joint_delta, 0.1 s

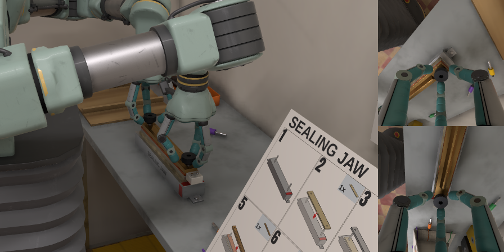R joints 102 -2 -112 93 -101 79 -105, 431 87 80, 0 0 -100, 99 -13 0, 37, tips 0 -27 147, 23 13 146, -23 13 146. L joints 68 59 -69 127 -140 121 112, 390 283 81, 1 0 -100, 2 100 0, 38, tips 0 27 147, 23 -14 147, -23 -14 147. Torso joints 381. Base. Camera 132 -972 688, 24 86 -44, 97 -25 4

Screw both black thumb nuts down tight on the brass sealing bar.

R502499499502499499502478t500512500i490494501m510495501 L502500499500502500497477t500487500i490506500m511506500 B500500500
